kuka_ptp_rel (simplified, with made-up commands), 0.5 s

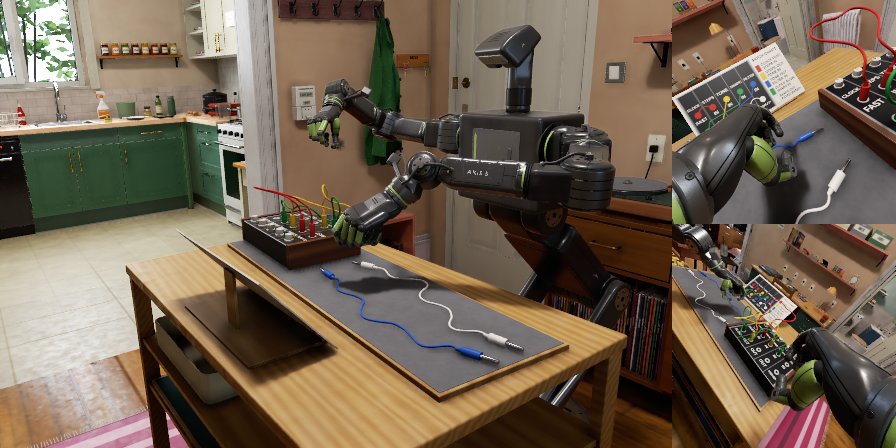R joints 95 90 -68 112 116 -63 -4, 412 -324 237, 14 29 -95, 82 49 28, 13, tips 17 27 106, 17 67 107, 6 44 75, -10 40 66, -21 39 60. L joints 86 40 -85 97 61 -51 61, 591 82 88, 8 -33 -94, -98 15 -14, 13, tips 17 -27 106, 17 -67 108, 6 -43 75, -10 -40 66, -22 -39 59. Torso joints 335. Base. Camera 1173 1028 450, -48 -84 -27, -86 50 -3

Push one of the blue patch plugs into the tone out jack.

R: PTP_REL {A1 -4.73, A2 -1.25, A3 -3.72, A4 -7.88, A5 -0.10, A6 3.12, A7 5.89}
R: GRIP(13.2)
L: PTP_REL {A1 -6.04, A2 -7.44, A3 0.28, A4 -12.57, A5 4.56, A6 7.35, A7 1.75}
SET_torso({t1 1.8})
